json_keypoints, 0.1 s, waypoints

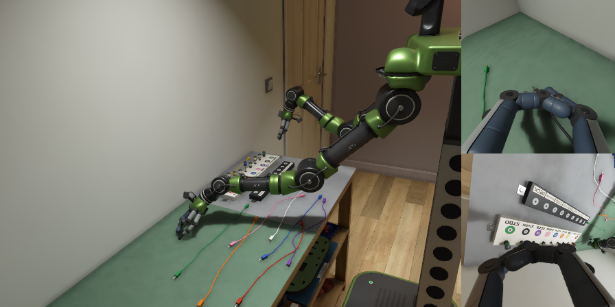R 683 -225 955, 8 55 -83, -50 74 45, 0, tips 0 -18 145, 12 -22 98, -12 20 147. L 760 554 832, 17 85 -50, 86 -38 -35, 0, tips 0 18 146, 12 21 97, -12 -20 147. Base. Camera -53 1424 1624, 50 -78 -39, -85 -52 -7
{"right": {"points": [674.0, -291.7, 1054.9, 688.4, -232.7, 950.9, 678.4, -217.9, 959.9], "thumb": [0.0, -17.6, 145.4], "index": [11.5, -22.2, 98.0], "middle": [-11.5, 19.5, 146.6]}, "left": {"points": [739.3, 451.9, 891.9, 768.4, 549.9, 828.3, 751.3, 557.5, 835.4], "thumb": [0.0, 17.6, 146.0], "index": [11.5, 21.4, 97.4], "middle": [-11.5, -19.6, 146.8]}, "base": [0.0, 0.0, 0.000]}

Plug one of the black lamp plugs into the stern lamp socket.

{"right": {"points": [674.0, -292.5, 1054.6, 688.5, -233.5, 950.7, 678.3, -218.5, 959.7], "thumb": [0.0, -17.3, 145.3], "index": [11.5, -22.3, 97.7], "middle": [-11.5, 19.7, 146.5]}, "left": {"points": [739.0, 457.8, 873.3, 770.1, 555.2, 809.6, 752.8, 563.2, 816.7], "thumb": [0.0, 18.1, 145.6], "index": [11.5, 21.4, 97.8], "middle": [-11.5, -19.2, 146.8]}}
